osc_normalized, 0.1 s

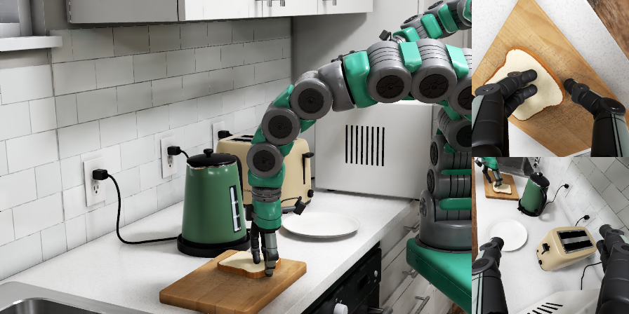R 239 -429 373, 86 22 -46, 44 -78 44, 126, tips 0 -75 146, 12 74 147, -12 74 147. L 608 54 46, 0 -13 -99, -3 99 -13, 36, tips 0 27 145, 12 -26 146, -12 -26 146. Camera 904 1374 559, -17 -96 -21, -98 18 -3

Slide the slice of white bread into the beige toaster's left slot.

[0.000, 0.000, 0.000, 0.000, 0.000, 0.000, -1.00, 0.000, 0.000, 0.000, 0.000, 0.000, 0.000, 0.000, 0.000, 0.000, 0.001, 0.000, -0.018, 0.000, 0.000, 0.000, 0.43, 0.000, 0.000, 0.000, 0.000, 0.000, 0.000, 0.000, 0.000, 0.000]
